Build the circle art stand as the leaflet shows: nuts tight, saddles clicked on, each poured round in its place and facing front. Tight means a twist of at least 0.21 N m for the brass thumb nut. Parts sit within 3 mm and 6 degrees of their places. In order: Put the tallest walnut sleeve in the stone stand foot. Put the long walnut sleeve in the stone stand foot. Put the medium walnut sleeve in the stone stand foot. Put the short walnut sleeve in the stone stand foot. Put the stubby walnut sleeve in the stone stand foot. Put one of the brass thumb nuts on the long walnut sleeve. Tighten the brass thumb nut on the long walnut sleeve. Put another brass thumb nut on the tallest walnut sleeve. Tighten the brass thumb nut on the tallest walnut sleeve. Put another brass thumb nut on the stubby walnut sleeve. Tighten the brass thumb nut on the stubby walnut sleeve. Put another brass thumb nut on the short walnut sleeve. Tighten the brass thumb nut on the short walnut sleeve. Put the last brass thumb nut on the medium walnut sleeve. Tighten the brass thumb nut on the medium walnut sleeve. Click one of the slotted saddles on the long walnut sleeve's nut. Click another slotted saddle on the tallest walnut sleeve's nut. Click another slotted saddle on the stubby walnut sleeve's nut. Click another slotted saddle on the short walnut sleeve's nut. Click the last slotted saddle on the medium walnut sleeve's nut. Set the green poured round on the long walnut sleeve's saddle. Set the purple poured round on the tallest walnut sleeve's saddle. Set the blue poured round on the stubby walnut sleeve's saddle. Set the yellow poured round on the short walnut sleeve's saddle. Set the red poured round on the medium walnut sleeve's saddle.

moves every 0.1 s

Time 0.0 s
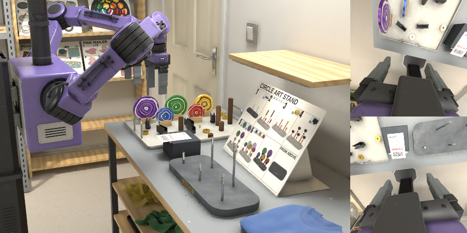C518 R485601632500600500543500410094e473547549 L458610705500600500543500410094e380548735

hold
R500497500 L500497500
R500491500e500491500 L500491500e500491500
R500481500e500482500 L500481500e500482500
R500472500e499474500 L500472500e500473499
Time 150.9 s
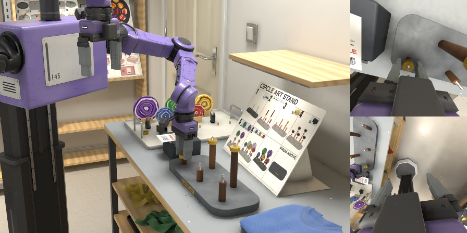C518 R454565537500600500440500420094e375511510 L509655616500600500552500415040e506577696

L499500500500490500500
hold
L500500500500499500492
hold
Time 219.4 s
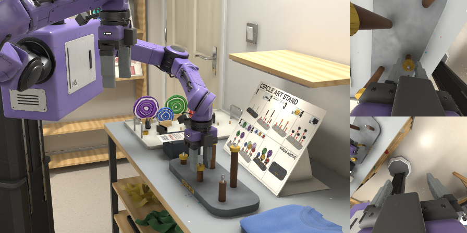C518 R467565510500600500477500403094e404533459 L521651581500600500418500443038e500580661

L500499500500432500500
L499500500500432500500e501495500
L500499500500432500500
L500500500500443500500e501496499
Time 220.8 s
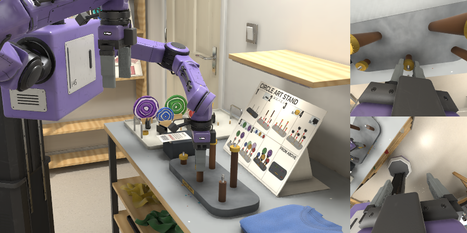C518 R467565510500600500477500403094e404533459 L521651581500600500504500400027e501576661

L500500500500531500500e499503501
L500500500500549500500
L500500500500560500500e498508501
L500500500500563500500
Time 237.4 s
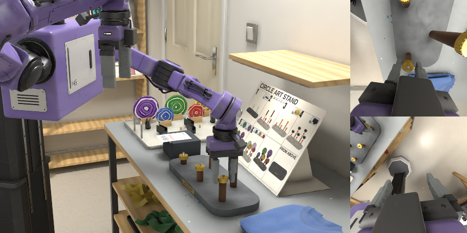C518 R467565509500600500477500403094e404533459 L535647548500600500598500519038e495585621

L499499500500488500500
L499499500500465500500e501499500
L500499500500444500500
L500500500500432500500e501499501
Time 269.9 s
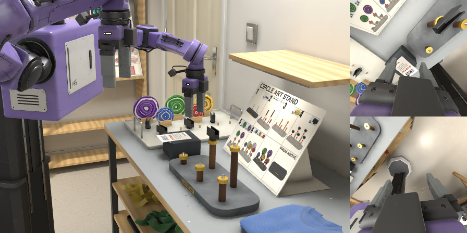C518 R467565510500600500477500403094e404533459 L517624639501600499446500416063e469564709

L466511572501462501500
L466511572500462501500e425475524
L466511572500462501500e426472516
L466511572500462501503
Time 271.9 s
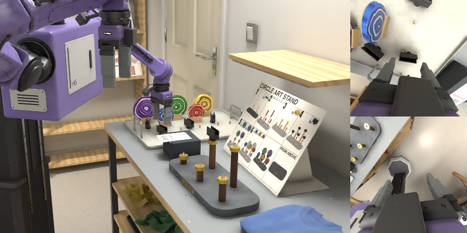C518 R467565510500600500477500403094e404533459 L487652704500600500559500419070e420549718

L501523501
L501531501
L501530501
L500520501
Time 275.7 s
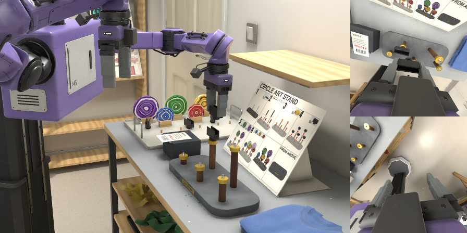C518 R467565510500600500477500403094e404533459 L534611599499600501542501409055e499564675

L532482427499504499500e521493422
L531489430499504499500e513497422
L524503445e506502438
L517513462499502498500
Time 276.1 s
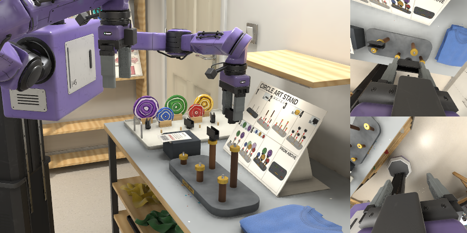C518 R467565509500600500477500403094e404533459 L544608574499600501538501408055e504562649

L509515481
L505509493499501499500
hold
hold
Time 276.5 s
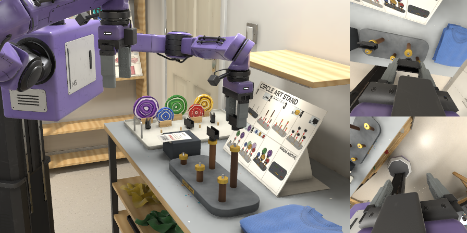C518 R467564510500600500477500403094e404533459 L546611571500600500537500407055e504563643

hold
hold
L500513501
L500525502
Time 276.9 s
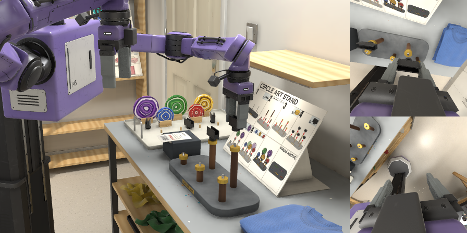C518 R467565509500600500477500403094e404533459 L546611571500600500537500407055e504564643

L500532502e498518502
L501529502
L501522501
L500516500500500499500
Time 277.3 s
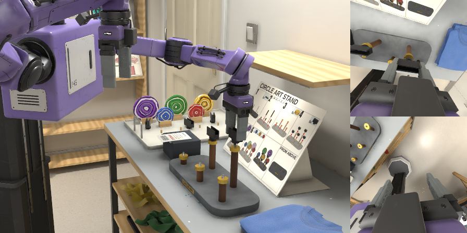C518 R467565510500600500477500403094e404533459 L546622572500600500537500407055e504569644

L499510500
hold
hold
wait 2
L500504500
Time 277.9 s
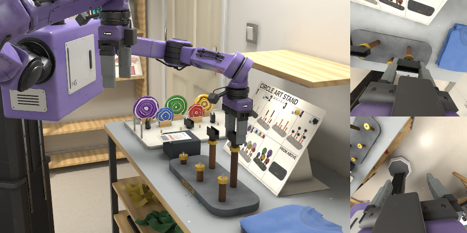C518 R467565510500600500477500403094e404533459 L546624571500600500537500407055e504570644

L500509500
L500512500
L500514500
hold
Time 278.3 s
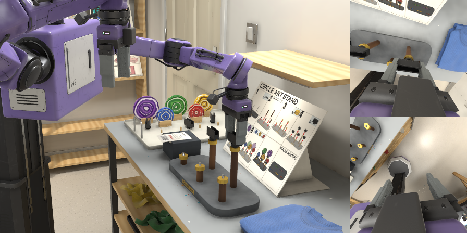C518 R467564510500600500477500403094e404533459 L546624571501600500537499407055e503570644

hold
hold
L500506500e499505501
L500499500e500502500
L500498500
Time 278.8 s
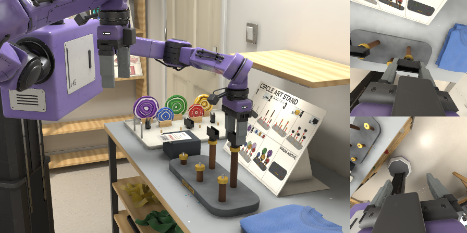C518 R467565510500600500477500403094e404533459 L546624571501600500537500407055e503570644

L500497500
hold
hold
hold
L500497500500500500515
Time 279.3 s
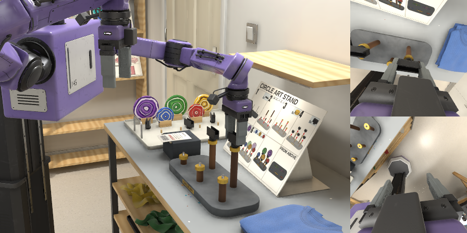C518 R467564510500600500477500403094e404533459 L546624571501600500537500407055e503571644

hold
hold
hold
L500501501
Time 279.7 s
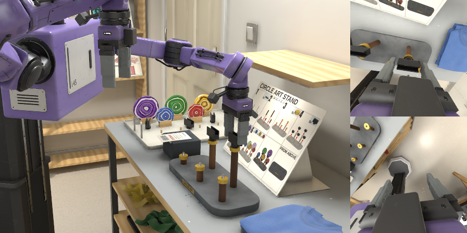C518 R467564510500600500477500403094e404533459 L546623571501600500537500407070e503570644

hold
hold
hold
L500486500
L499472502
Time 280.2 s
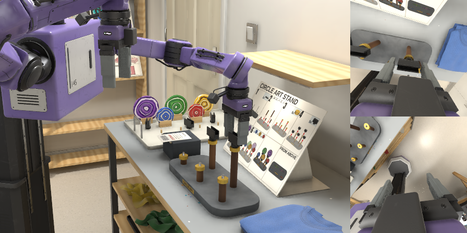C518 R467565510500600500477500403094e404533459 L546623572501600500537500407070e504570644

L494456515e503480517
L487454531500499501500
L480468551
L474489565500498501500e490496569
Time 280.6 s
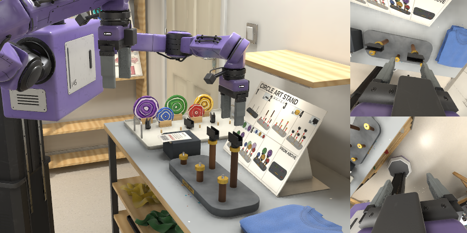C518 R467565509500600500477500403094e404533459 L543609579501600500538499407070e504563654

L472510574e482508575
L472520576501498501500e474512576
L474524576501498501500e468512571
L475525576501498501500e462508568
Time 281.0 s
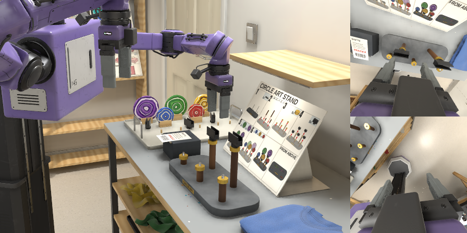C518 R467565510500600500477500403094e404533459 L534614604501600500539499408070e497566679

L478525577500497501500e456506564
L480525579e450502561
L483525580501498501500e447498555
L484526580501498501500e445495548
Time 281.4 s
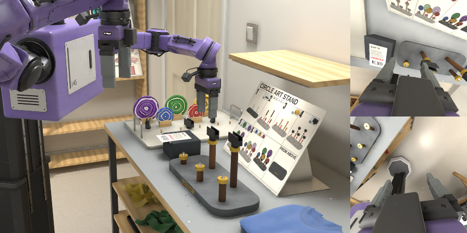C518 R467564510500600500477500403094e404533459 L528622629501600499542499409070e481567700

L485526579501498501500
L486525578
L488524579501498500500
L490524579500498500500
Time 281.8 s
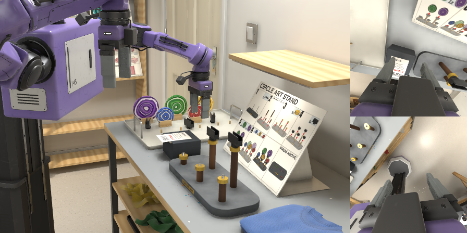C518 R467565510500600500477500403094e404533459 L523630655500600500543500410070e463563712

L491524580500498500500
L492525579500498500500
L492525579501498500500
L493525579501498500500
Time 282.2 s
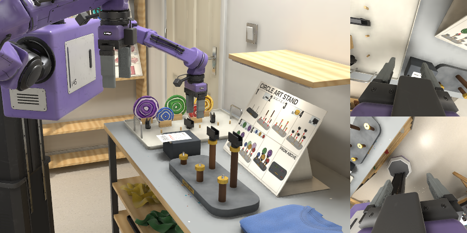C518 R467564510500600500477500403094e404533459 L521637678500600499545499411070e449558718

L493524579501498500500
L493524579500498500500
L493523578500498500500
L494522575
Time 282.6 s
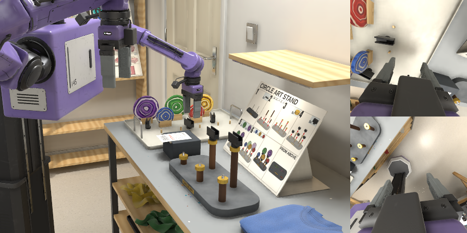C518 R467564510500600500477500403094e404533459 L518647708500600499548500412070e443556719

L495519563501498500500
L496514548
L498508528
L499503513
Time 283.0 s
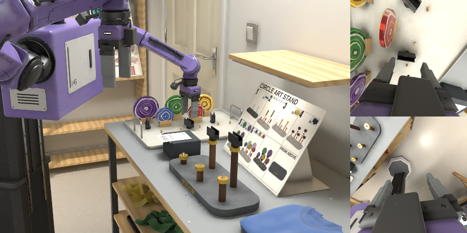C518 R467564510500600500477500403094e404533459 L517652726499600500549500413070e444557719

hold
hold
L500500500
hold
L500507500
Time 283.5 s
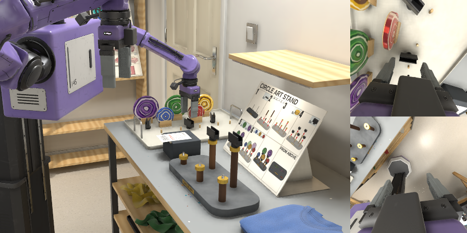C518 R467565510500600500477500403094e404533459 L516652727500600500549500413070e444557719

L500518500
L500527500
L500531500
L500525501500500499500
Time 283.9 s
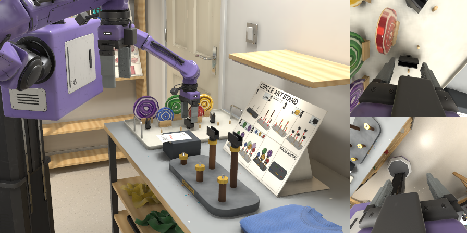C518 R467565510500600500477500403094e404533459 L517660727499600500549500413070e447559718

L500515500
hold
hold
L500500500500500500460
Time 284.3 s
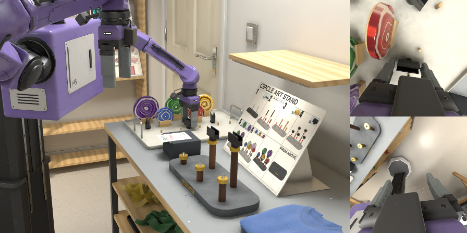C518 R467564510500600500477500403094e404533459 L517663727500600500549500413070e449560718

L500500500500500500460
L500500500500500500460
L500500500500500500490
L500500500500500500490
L500500500500500500490
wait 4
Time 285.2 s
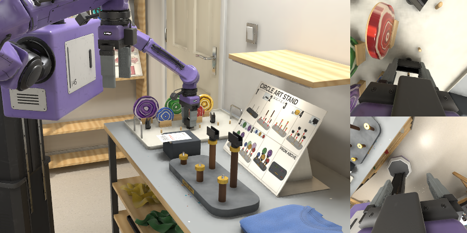C518 R467565510500600500477500403094e404533459 L517663727500600500549500413055e449560718

L500487499
L500473498
L500453492
L498441484500501500500e474482503
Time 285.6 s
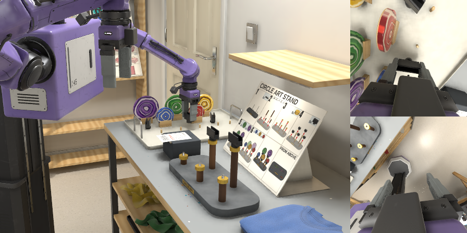C518 R467565510500600500477500403094e404533459 L517654726501600500549500413055e445558718

L497439468e474483503
L496447452500502501500e481484501
L496464436
L495480427499503501500
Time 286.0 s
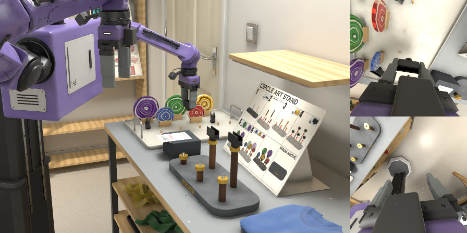C518 R467565510500600500477500403094e404533459 L515637710501600501548500412055e438552719

L494492422499503501500
L494497420499503501500
L494499419500503501500
L494500419500503500500
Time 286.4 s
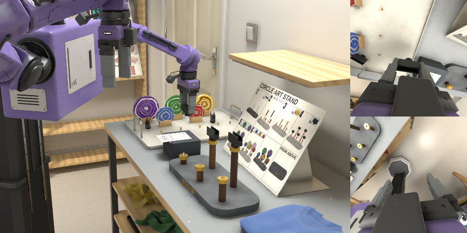C518 R467564510500600500477500403094e404533459 L514636684500600501545501410055e441554719

L494500419500503500500
L494500419499503500500
L494499420
L494499420499503500500
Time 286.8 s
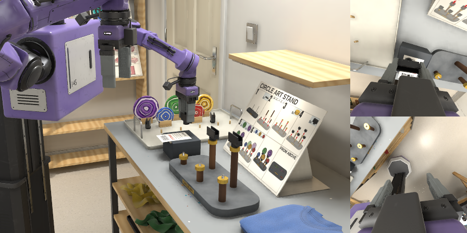C518 R467564510500600500477500403094e404533459 L512636657500600500542500409055e453560716

L494499421
L495499421500503500500e554530470
L495499422500503500500
L495499426
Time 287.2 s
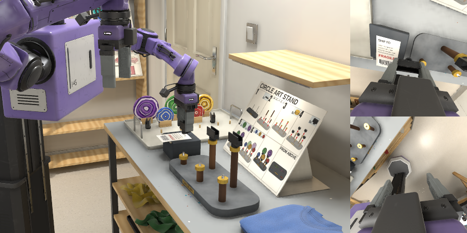C518 R467565510500600500477500403094e404533459 L510636634500600501539501408055e471569707

L495499438499502500500
L496500453
L497500472e517509480
L498500487
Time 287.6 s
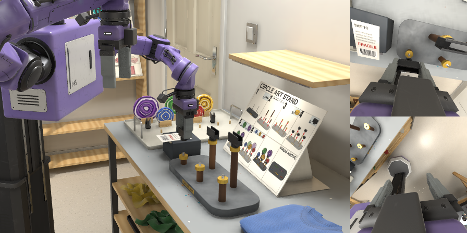C518 R467565509500600500477500403094e404533459 L509636616500600500538500407055e483574696

hold
hold
hold
hold
L500512500500500499500
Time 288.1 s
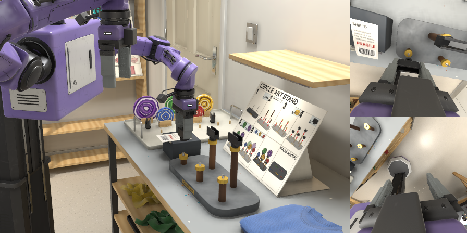C518 R467565510500600500477500403094e404533459 L508636615500600500538500407055e483575695

L500525500
L500532501
L500529501
L500521500e498511497
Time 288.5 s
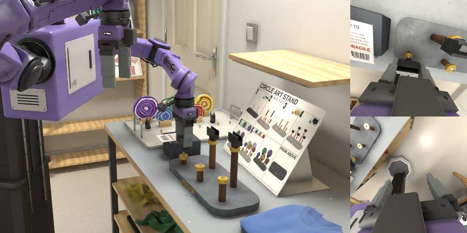C518 R467565510500600500477500403094e404533459 L509643615500600500538500407055e483578695

L499516500
hold
hold
hold
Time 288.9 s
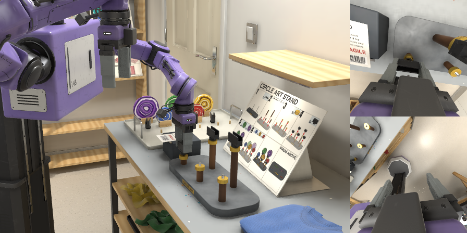C518 R467565510500600500477500403094e404533459 L508648616501600500537500407055e483580694

hold
L500500500
hold
L500503500
L500507500
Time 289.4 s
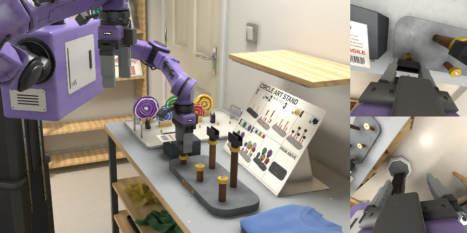C518 R467564510500600500477500403094e404533459 L509649616501600500538500407055e483580694

L500511500
L500512500
L500514500
hold
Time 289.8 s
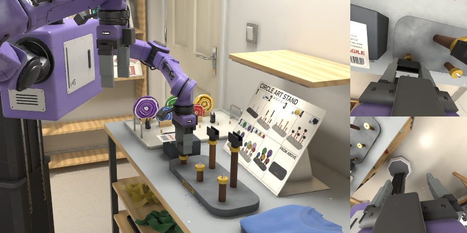C518 R466564510500600500477500403094e404533459 L508649616501600500538500407055e483580694

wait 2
L501505500
L500499500
L500497500
hold
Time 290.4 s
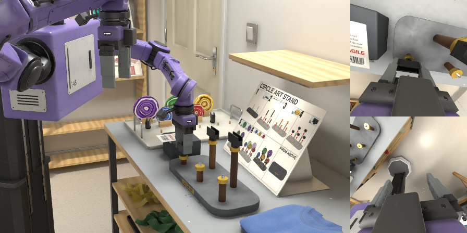C518 R467565510500600500477500403094e404533459 L508649616501600500538500407055e483580694

hold
hold
hold
hold
L501497499500500500515
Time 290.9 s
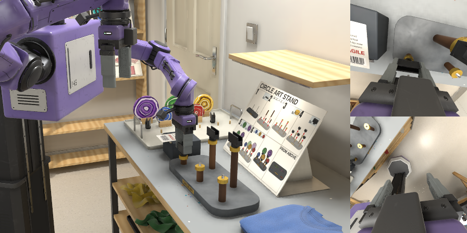C518 R467564510500600500477500403094e404533459 L508649616501600500538500407055e483580694

hold
hold
hold
L499501501
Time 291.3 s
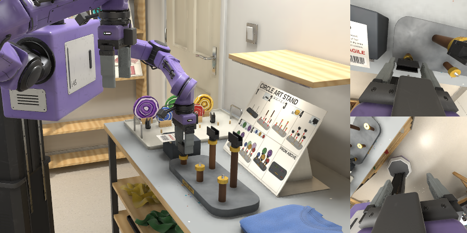C518 R467564509500600500477500403094e404533459 L509649615501600500538500407070e483579694

hold
hold
hold
hold
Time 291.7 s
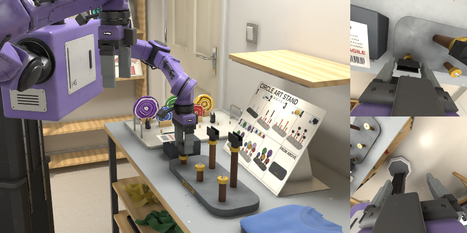C518 R467564510500600500477500403094e404533459 L509649616501600500538500407070e483579694

L500486500
L502470502e500490504
L508454513500501499500e495481512
L515449528501503498500e487477520
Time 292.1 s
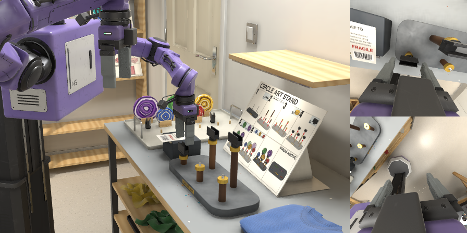C518 R467565510500600500477500403094e404533459 L509641616501600500538499407070e483577696

L525462548502504497500e477475528
L532480562502506497500e468479532
L535499573502506497500e463484531
L535509577502506496500
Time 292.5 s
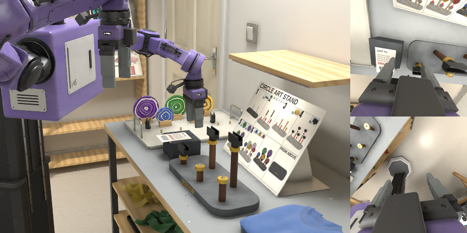C518 R467564510500600500477500403094e404533459 L520632637505600501531500405070e473569705

L532513579502506495500
L528514579502506495500
L524514580502507495500
L522514581502507495500
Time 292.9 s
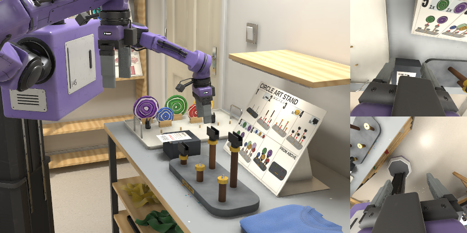C518 R467565510500600500477500403094e404533459 L529637664510599502524500403070e462564713

L521514581501506495500
L519514582501506495500
L517514582501506495500
L516513582501507495500
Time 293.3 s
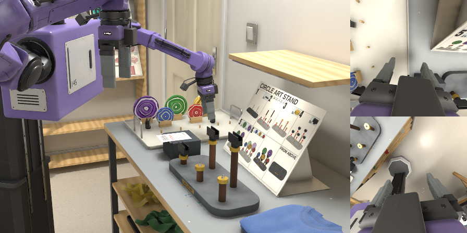C518 R467565510500600500477500403094e404533459 L536642691516599502517499401070e453560716

L515513582501506495500
L514513582501506494500
L512514582501506495500
L512514582501506495500
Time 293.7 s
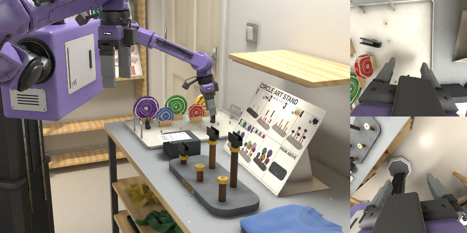C518 R467564510500600500477500403094e404533459 L540646718521598501510499400070e451560717

L512514580501506495500
L511513577501506495500
L510511565501505495500
L507508549501504496500
